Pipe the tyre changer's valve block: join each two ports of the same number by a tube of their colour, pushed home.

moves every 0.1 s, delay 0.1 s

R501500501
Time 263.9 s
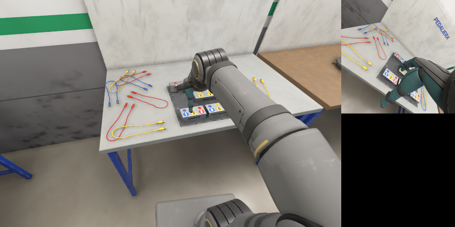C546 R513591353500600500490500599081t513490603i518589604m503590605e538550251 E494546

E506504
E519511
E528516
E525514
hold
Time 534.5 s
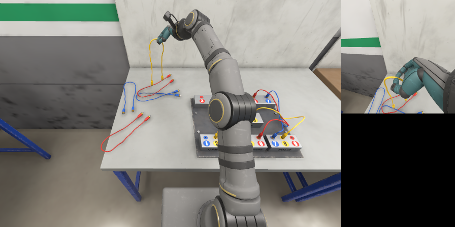C550 R484578416424565507510500600000t515531590i516544592m505538553e532571314 E500550

Rm500500501 B458446500
B461450500
B465455499
B470462499
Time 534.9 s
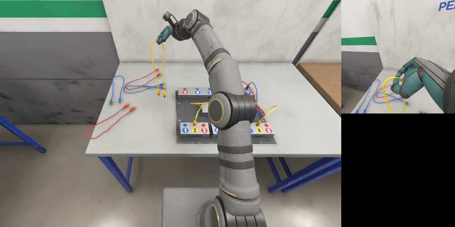C550 R484578416424564507510500600000t515531591i516544592m505538553e531572315 E500550

B476470500
B484479500
B493490500
hold
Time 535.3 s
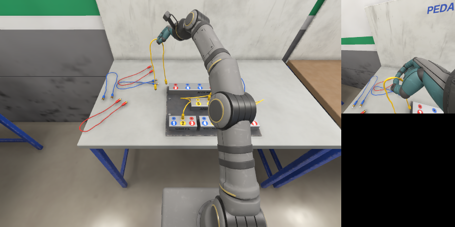C550 R484578416424564507510500600000t515531591i516544592m505538553e533572313 E500550

hold
hold
hold
hold
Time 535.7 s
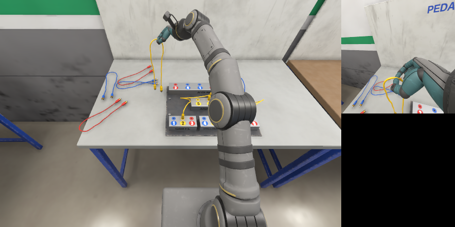C550 R484579416424565507510500600000t515531591i516544592m505538553e534571312 E500550

hold
hold
R480503498500499498500
R460508495500497496500
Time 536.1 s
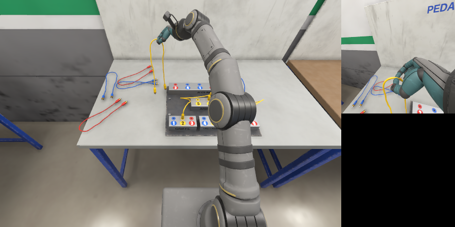C550 R484579416424565507510500600000t515531591i516544592m505538553e534571312 E500550

R440519492499495493500
R434529489500493490500
R443545487500492489500
R457558484500492488500
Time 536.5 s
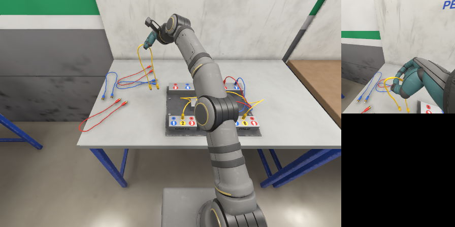C550 R465587413430571502503500600000t515531591i516544592m505538553e524577315 E500550

R477569481500491487500
R492574477501491486500
R502575472501490486500t500505498
R507574466501490485500
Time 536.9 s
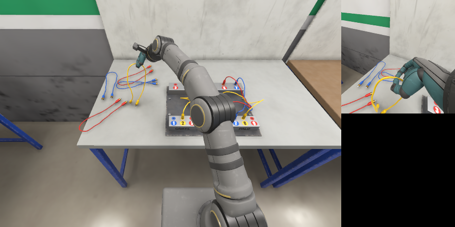C550 R460609407441581497494500600000t515531590i516544592m505538553e524572311 E500550

R510571459501490486500
R512568453502491486500
R513565449502491486500
R514563446502491487500
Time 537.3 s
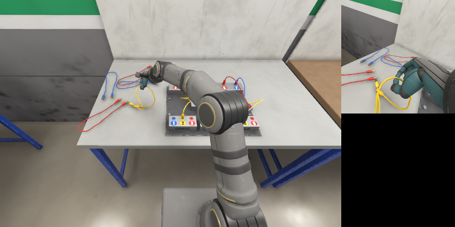C550 R462628396452588493485499599000t515531590i516544592m505538553e526568308 E500550

R515561445502492488500
R516560443501493490500
R516556440501495493500
R516552439500497495500
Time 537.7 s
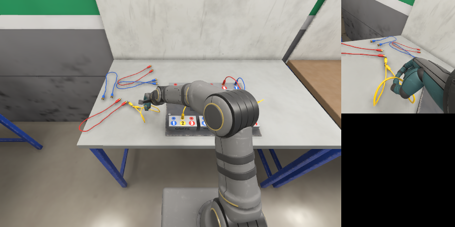C550 R467647379464593492477499597000t515531590i516544592m505538553e528563303 E500550

R516543441
R516534445
R513524453
R511516462
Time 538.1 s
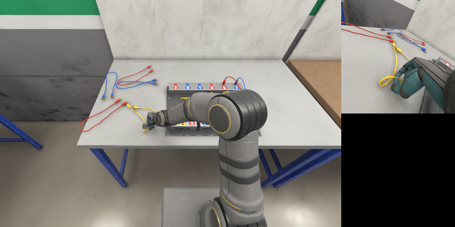C550 R471660361467594492475500597000t515531590i516544592m505538553e530560300 E500550

R507505475t500498505i499503505m500500502
R504495487t499481513i497522513m500498504
R502492495t501470514i497535513m500500505
R501493499t499470509m500500505
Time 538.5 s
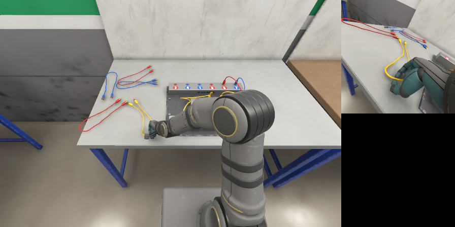C550 R473662353467594492475500597009t514523599i514553601m505537556e531558297 E500550

Rt500478502i499529501m500500505
R501498501t499488499i500520497m500500504
R505487502t499493499i500510498
R510473503t498498500i500499500
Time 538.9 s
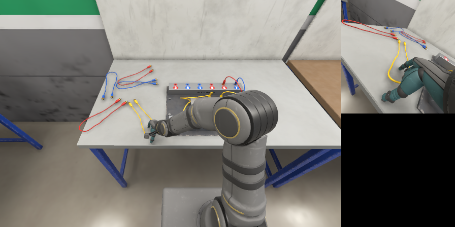C550 R474661353467594491475500597053t514496604i513587604m505537562e531557296 E500550

R513458504t499501500i500494501
R514449504
R511447503
R507452502
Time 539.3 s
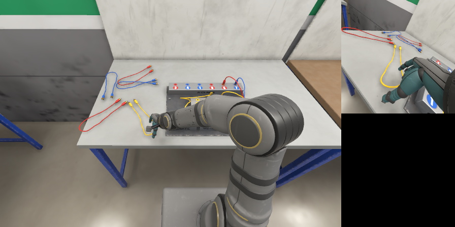C550 R477649354467594492475500597051t513496604i513583605m505537562e535553289 E500550

R503466501
R501481500
hold
hold
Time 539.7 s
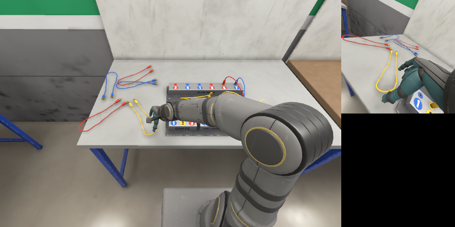C550 R478638354467594491475500597051t513496604i513582605m505537562e538550281 E500550

hold
hold
B501501500
B505506500
B512516500
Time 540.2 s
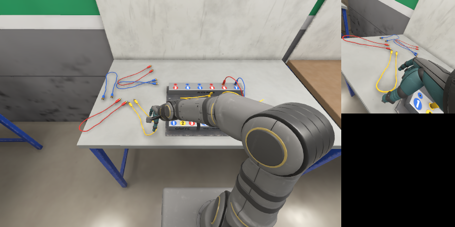C550 R478638354467594491475500597051t513496604i513582605m505537562e538550281 E500550

B520528500
B528539500
B534547500
B538551501
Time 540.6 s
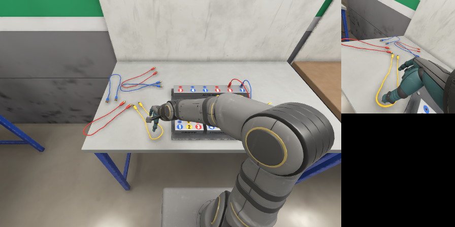C550 R478638355467594492475500597051t513496604i513582605m505537562e538550281 E500550

B538552501
B537550500
B533544500
B527536500
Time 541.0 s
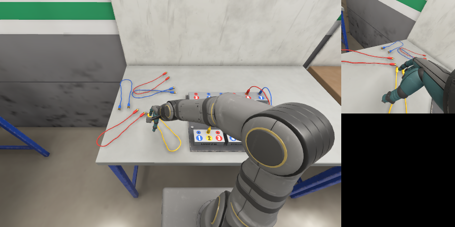C550 R478638354467594491475500597051t513496604i513582605m505537562e537550282 E500550

B519526500
B510514500
hold
hold
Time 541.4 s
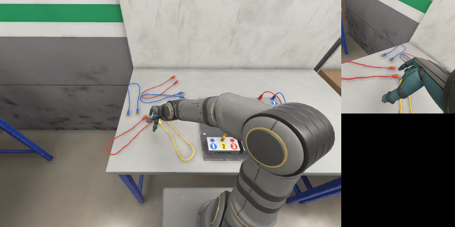C550 R478638354467594491475500597051t513496604i513582605m505537562e539550280 E500550

R502499499
hold
hold
hold
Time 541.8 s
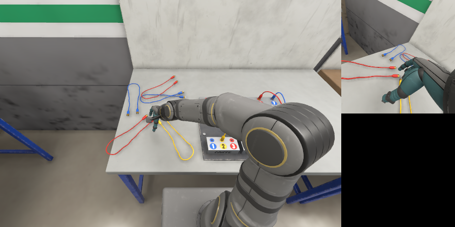C550 R478638354467594491475500597051t513496604i513582605m505537562e538550280 E500550

R508506507499510504500
R514512513499521509500
R519516517499530513500
R520516517500535515500
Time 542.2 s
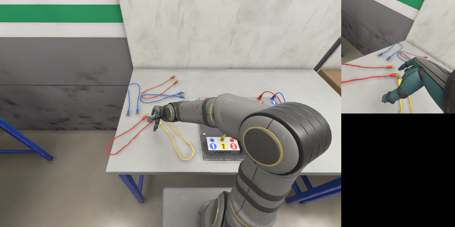C550 R480640357462592495487500599051t513496604i513582605m505537562e538550281 E500550

R520514516501536515500
R520512515503537515500
R522511515504538514500
R522511514505538514500
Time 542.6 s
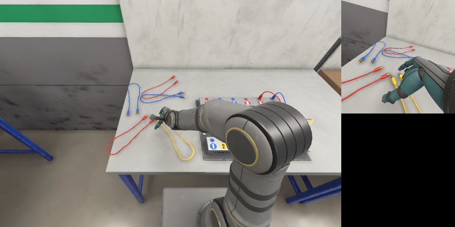C550 R486645363447583516529500596051t513496604i513582605m505537562e530551282 E500550

R523512513507538513500
R523512512508537512500
R524515512509537511500
R522518512510536510500
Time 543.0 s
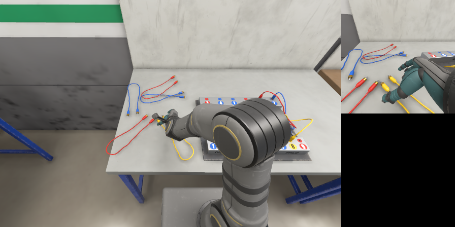C550 R491647367447575540560500580051t513496604i513582605m505537562e527552284 E500550

R515523513508527508500
R506525513
R501519510502507502500
hold
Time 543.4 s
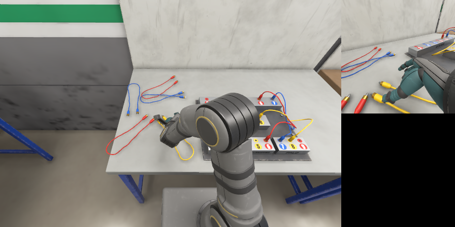C550 R496655372455567559580500560051t513496604i513582605m505537562e521558295 E500550

R500504503
hold
hold
hold
R503498504504500495500
